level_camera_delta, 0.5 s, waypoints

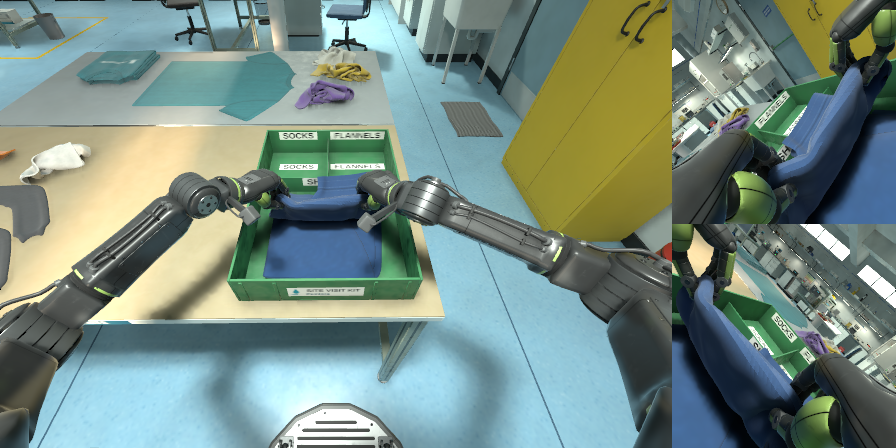R 71 493 475, -10 94 32, -46 -33 83, 0, tips 20 45 121, 16 63 126, 4 58 125, -13 54 121, -27 55 109. L -136 496 476, 22 95 24, -52 32 -79, 0, tips 19 -47 122, 20 -65 127, 4 -51 123, -12 -51 122, -28 -53 109. Base. Head 0 50. Camera 1424, 0 77 64, 100 0 0

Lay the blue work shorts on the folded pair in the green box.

R499521437505500500499t500526485i503476491m500491496r500501500l500500500 L498521438505500500500t501473484i499528489m501504498r500500500l500500500 B500500500
